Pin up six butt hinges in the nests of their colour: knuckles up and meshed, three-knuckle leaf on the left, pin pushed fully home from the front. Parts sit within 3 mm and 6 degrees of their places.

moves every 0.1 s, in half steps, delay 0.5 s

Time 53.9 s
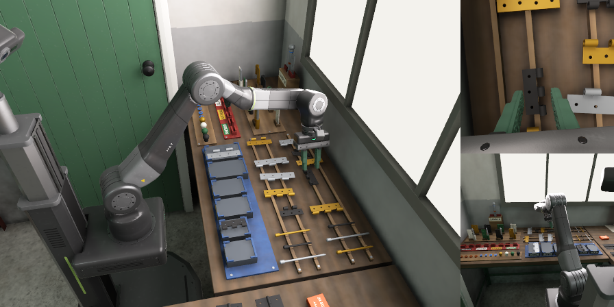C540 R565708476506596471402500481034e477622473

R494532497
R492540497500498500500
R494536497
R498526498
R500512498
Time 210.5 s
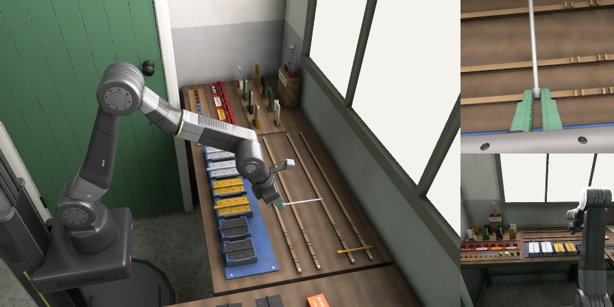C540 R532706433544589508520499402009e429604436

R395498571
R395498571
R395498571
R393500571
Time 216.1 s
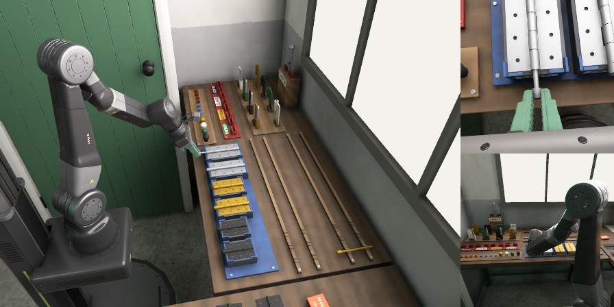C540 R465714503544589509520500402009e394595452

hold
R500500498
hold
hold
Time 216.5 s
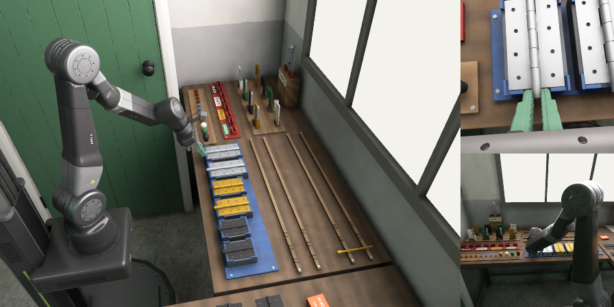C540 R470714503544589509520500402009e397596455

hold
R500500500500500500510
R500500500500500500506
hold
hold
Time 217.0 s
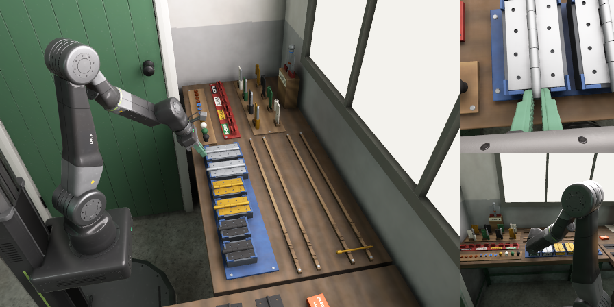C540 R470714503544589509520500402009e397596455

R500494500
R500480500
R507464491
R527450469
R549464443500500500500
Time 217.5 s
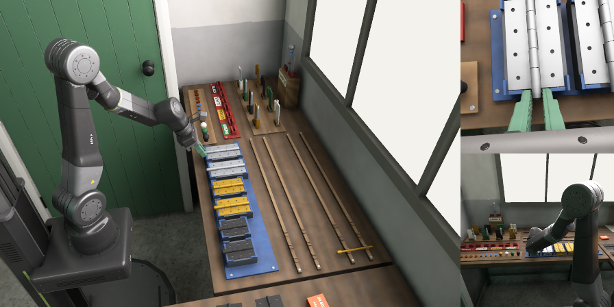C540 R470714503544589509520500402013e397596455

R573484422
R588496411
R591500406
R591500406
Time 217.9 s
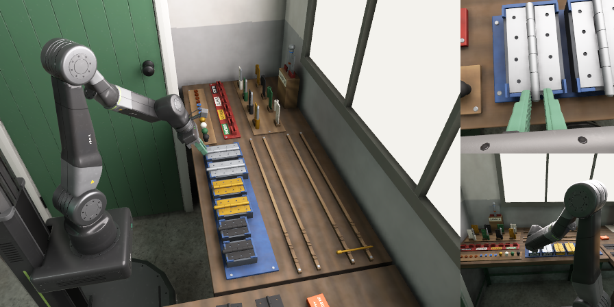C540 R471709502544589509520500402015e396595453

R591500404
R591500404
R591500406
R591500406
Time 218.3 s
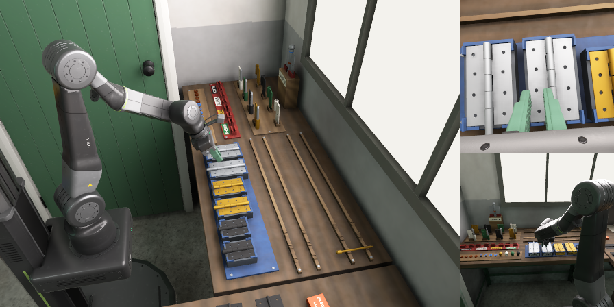C540 R488706485543590509520500402015e399595447

R591500406
R591500406
R589498407
R589498407
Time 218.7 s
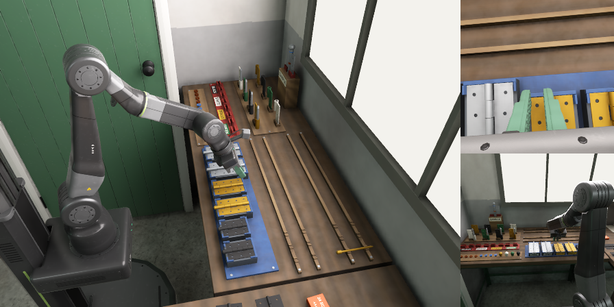C540 R508706464543590509520500402015e409597445

R589498407
R589498407
R587498409
R587498409
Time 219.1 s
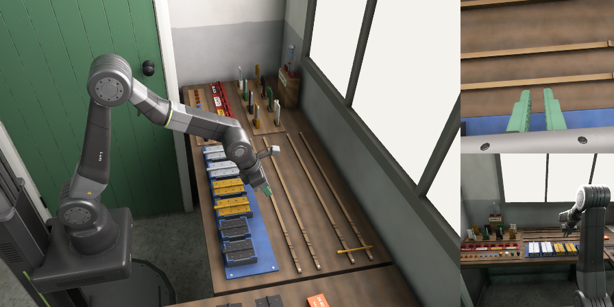C540 R526706446543590509520500402015e424602440

R589498409500502498500
R584502415
R571508427
R553514444
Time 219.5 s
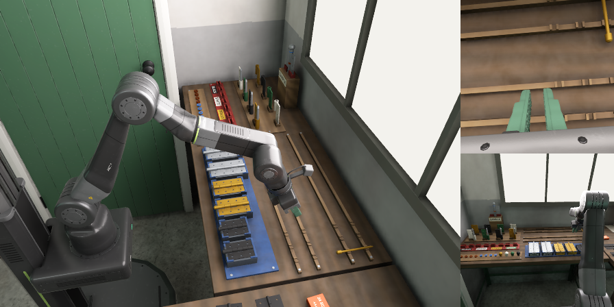C540 R549706423543590509520500402015e440610433

R527522471
R507522493
R498510502
R498500502
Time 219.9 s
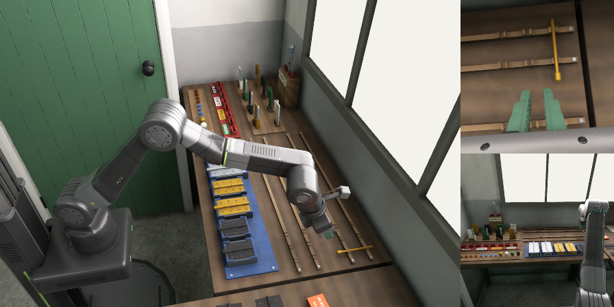C540 R566706406543590509520500402015e456623424

hold
hold
hold
hold
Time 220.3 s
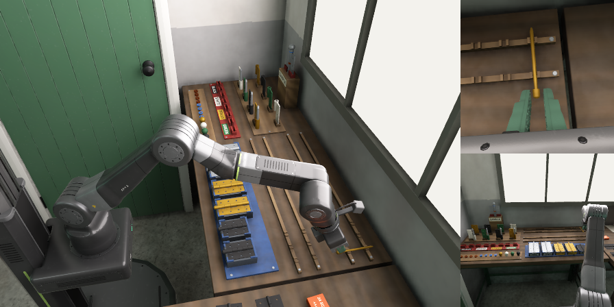C540 R574711398544590509519500402015e463632420

R494496503
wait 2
R498498502
hold
R498498502500500500506
R498504502
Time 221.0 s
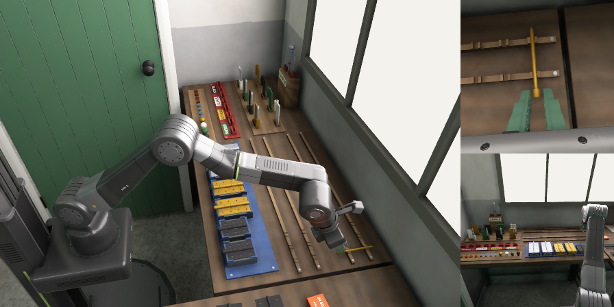C540 R574711398544589509519500402015e463631420

R498514502
R498526502
R498534502
R498530502500500502500
R498520502
R498510500
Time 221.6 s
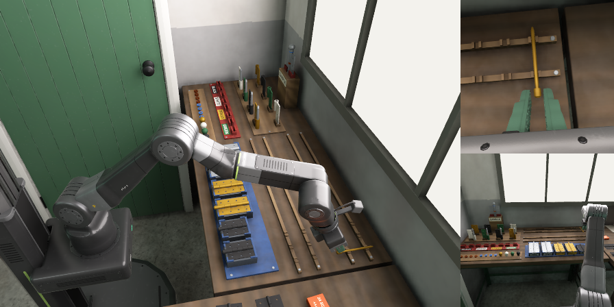C540 R574712398544589509519500402015e463632420

hold
hold
R498498502500500498479
hold
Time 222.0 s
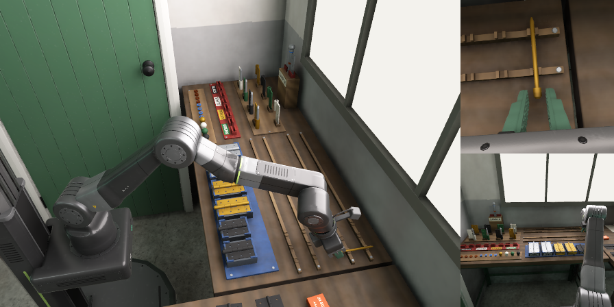C540 R574718398543590509519500402021e465634420

hold
hold
hold
hold
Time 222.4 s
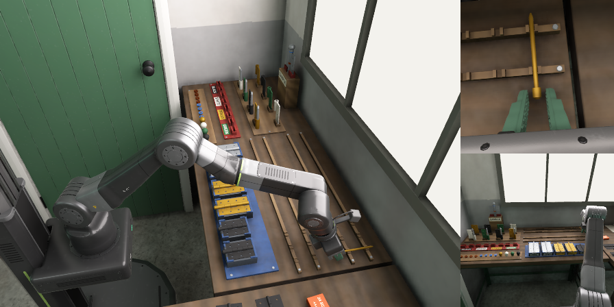C540 R574720398543590509519501402021e465634420

hold
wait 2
R496488500
R496472500
R488452505
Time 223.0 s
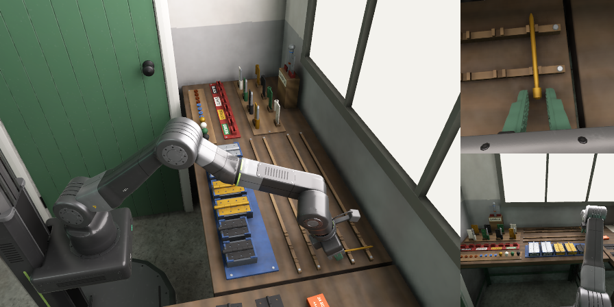C540 R574720398544590509519500402011e465634420

R477434512
R444440526
R408466541
R387488552
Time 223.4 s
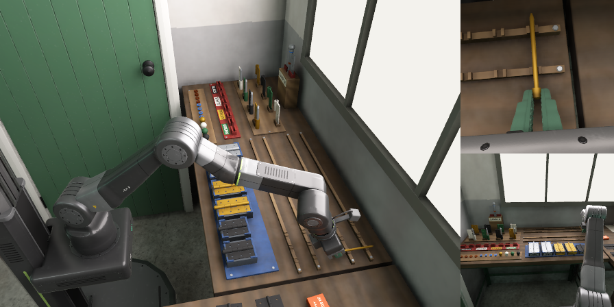C540 R573719398543590509519500402009e465634420

R381496554
R379500554500500502500
R379500552
R379500554
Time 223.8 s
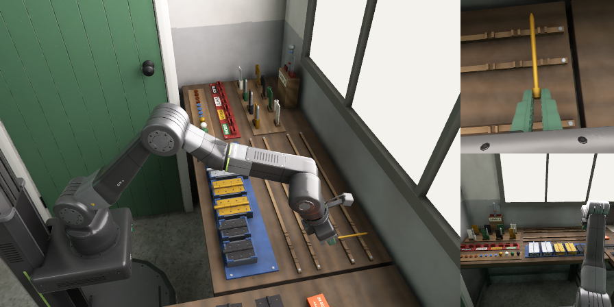C540 R568708401544590509519500402009e457625422

R381498554
R381498552
R381500552
R381500554
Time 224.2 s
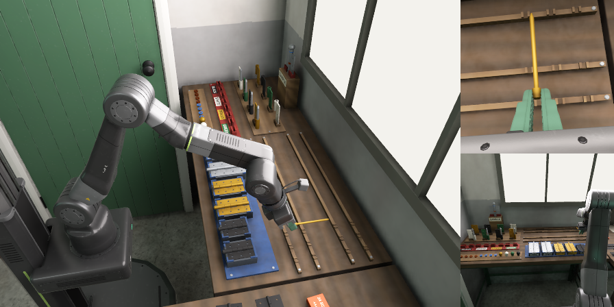C540 R542706412544589509519500402009e437608427

R379498554500500502500
R379498552
R381500552
R383500552
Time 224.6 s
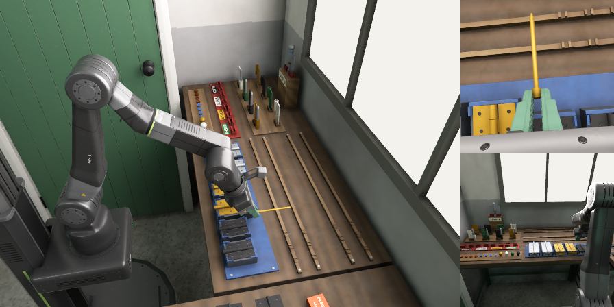C540 R512707426544590509519500402009e417598432

R383500552
R390500549
R406500544
R433504533
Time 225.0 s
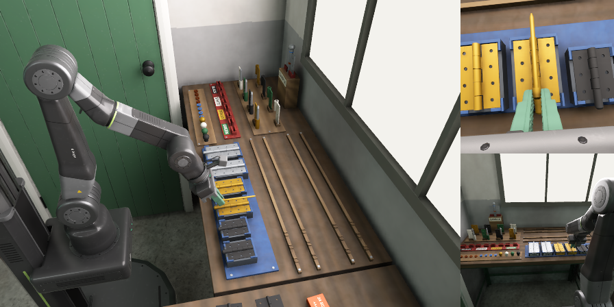C540 R486706437543590508519500402009e394593433

R460510520
R483510510
hold
R500500502
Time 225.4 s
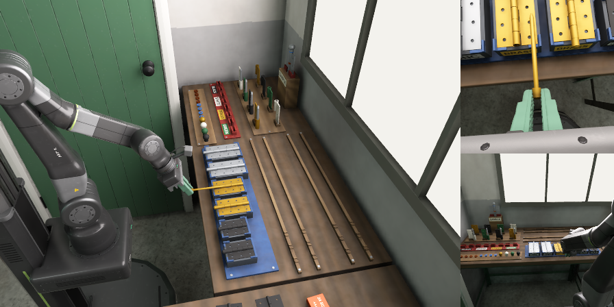C540 R461707448544590508519500402009e372592426

hold
hold
hold
R502500500
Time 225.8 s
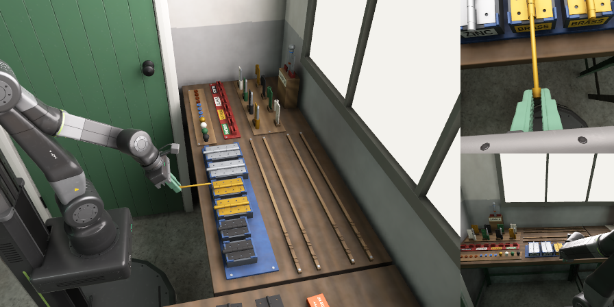C540 R453708452543590509519500402009e366593420

R504502498
hold
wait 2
R498510500
R496520500500498500500
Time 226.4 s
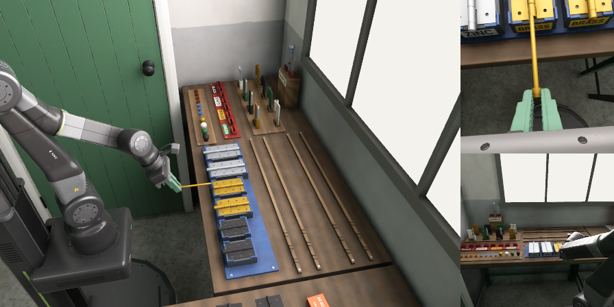C540 R453708452543590509519500402009e366593420

R500524500
R504522500
R502514502
hold
R500500500
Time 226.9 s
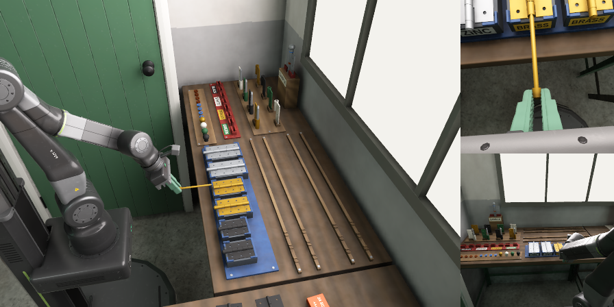C540 R453710452543590509519500402009e367593421

hold
hold
R506498499
R510498501502500500500
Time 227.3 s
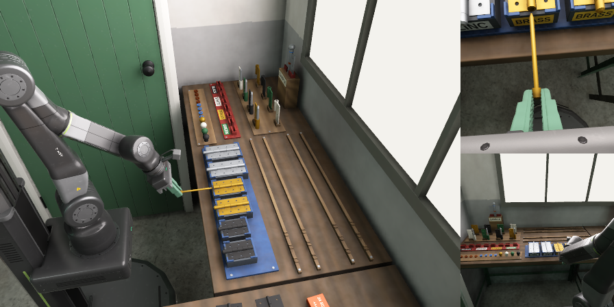C540 R453714452543590509520500402009e372592425

R512500501
R510500503
R510500503
R510500501
R508500501
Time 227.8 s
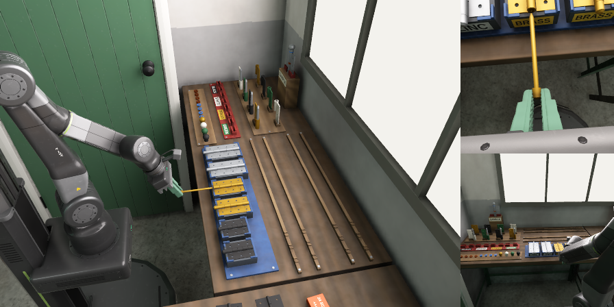C540 R454714452543590509520501402009e372592425

hold
hold
hold
R516498502
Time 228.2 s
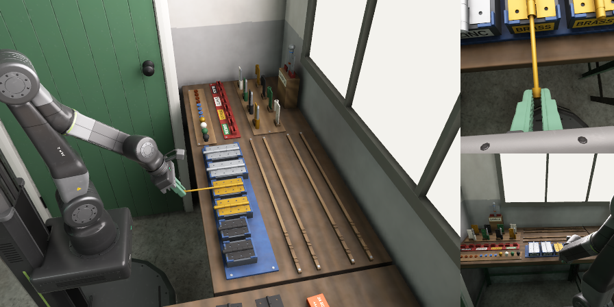C540 R456714452543590510520501402009e374592427

R535498507
R551500511
R560498512
R560498512
R553498511
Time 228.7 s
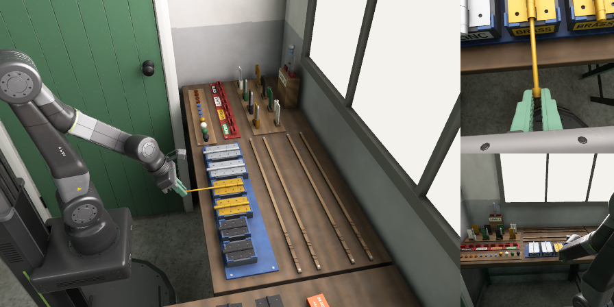C540 R457714453543590510520501402009e375592427

R545498508
R535498507
R525500506
R519500504
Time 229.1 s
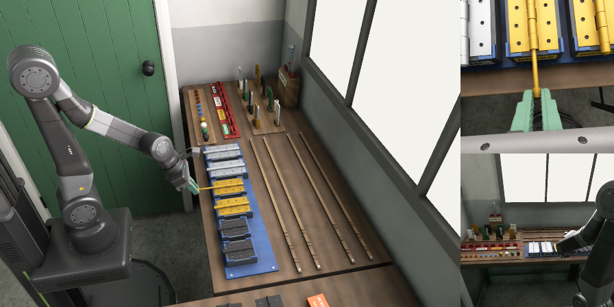C540 R467714455543590510520501402009e384592433

hold
hold
R504500502500500498500
hold
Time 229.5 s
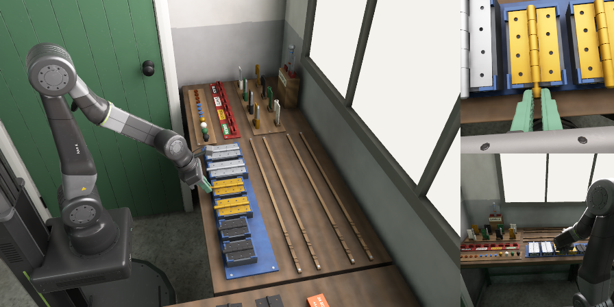C540 R478714457543590510520501402009e392593437

hold
R500500500500500500500
hold
hold
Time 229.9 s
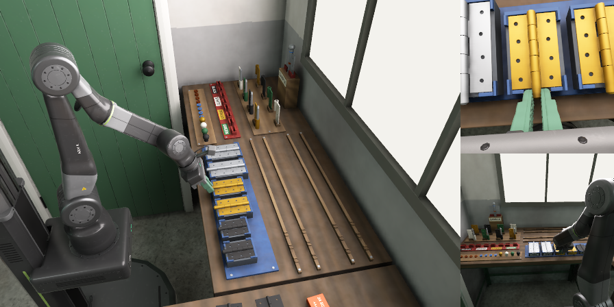C540 R479714457542590509520501402009e394593438

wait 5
R500500500500500500510
R500500500500500500506
hold
hold
hold
R500490502
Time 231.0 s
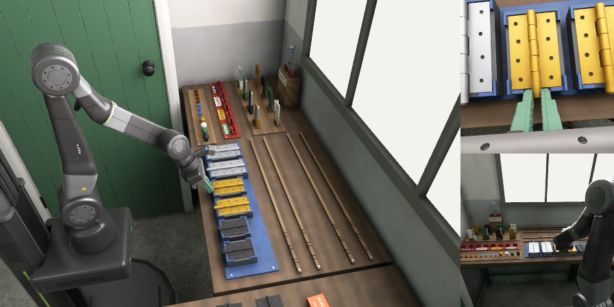C540 R479714457542590509520501402009e394593438

R500476502
R500460502502500498500
R498454500
R496474498
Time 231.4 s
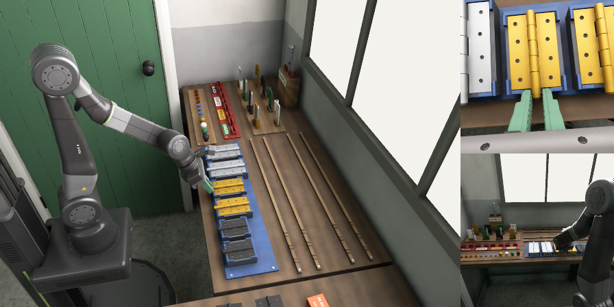C540 R479714457542590509520500402013e394593438

hold
hold
R500500498
hold
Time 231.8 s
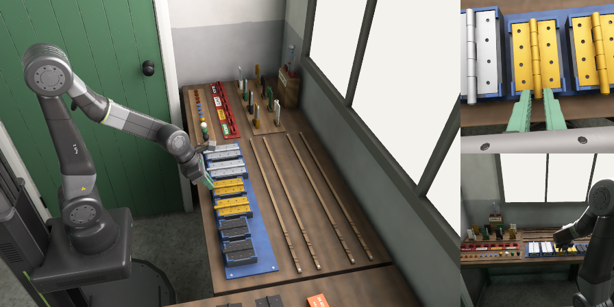C540 R479708457543590510520501402015e390592436

R498496498500500500540
R496486498498500504540
R492470499497500510540
R488448497496500519540
R481430496495500527528
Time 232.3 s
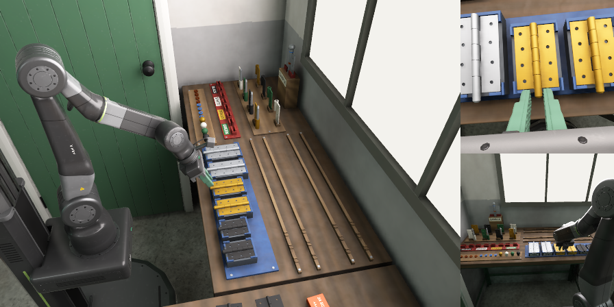C540 R479706457543590509520501402015e387592434

R479422496493500529500
R479426496495500527500
R484444498496500521500
R490466497497500514500
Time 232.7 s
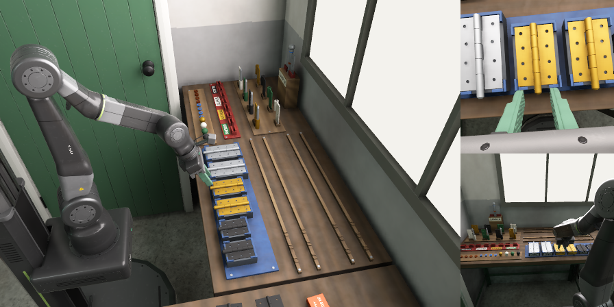C540 R478701457538592508520500402043e385592433

R496484498
hold
hold
hold
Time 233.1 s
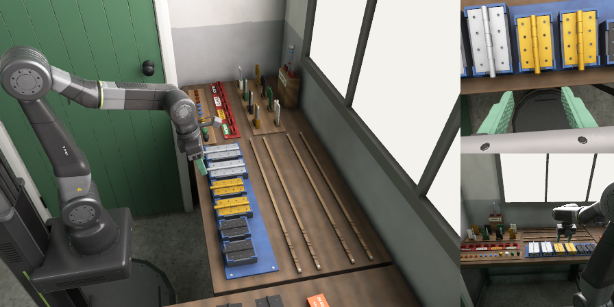C540 R474687456521598505520500402060e380592431

hold
hold
hold
hold
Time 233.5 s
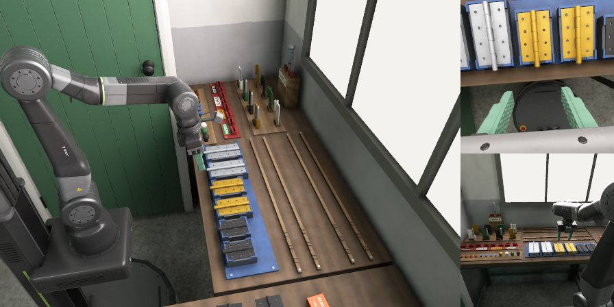C540 R472682456515599503520500402060e380592431

hold
hold
hold
hold
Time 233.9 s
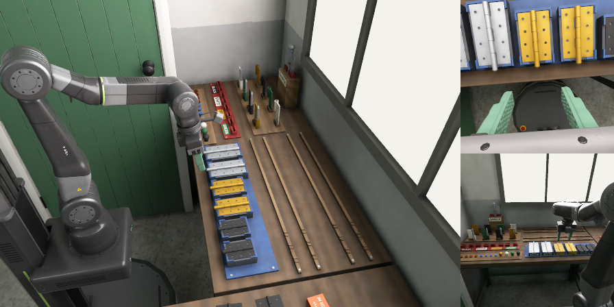C540 R472682456515599503520500402060e380592431

hold
hold
hold
hold
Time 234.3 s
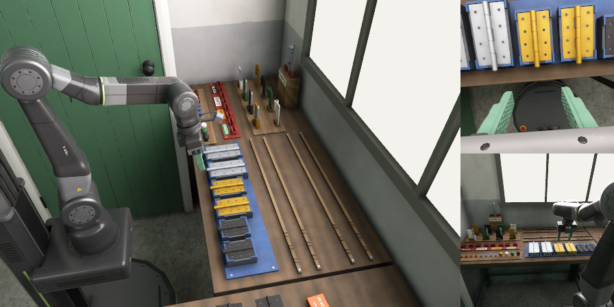C540 R473682456515599503520500402060e380592431

done
